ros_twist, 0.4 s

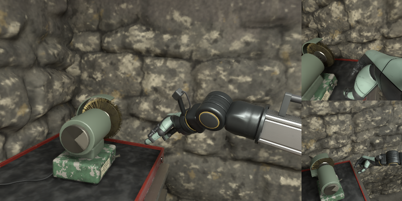R 325 758 1093, -8 73 -68, 99 10 0, 21, tips 15 22 124, 15 71 125, 6 44 75, -10 40 66. Camera -298 611 1344, 95 23 -21, 25 -96 7

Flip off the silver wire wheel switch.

twist: {linear: {x: 0.002, y: 0.051, z: -0.032}, angular: {x: 0.00, y: 0.00, z: 0.00}}
gripper: {position: 0.021}
thumb: {thumb_x: 0.000, thumb_y: 0.000, thumb_z: 0.000}
index: {index_x: 0.000, index_y: 0.000, index_z: 0.000}
middle: {middle_x: 0.000, middle_y: 0.000, middle_z: 0.000}
ring: {ring_x: 0.000, ring_y: 0.000, ring_z: 0.000}
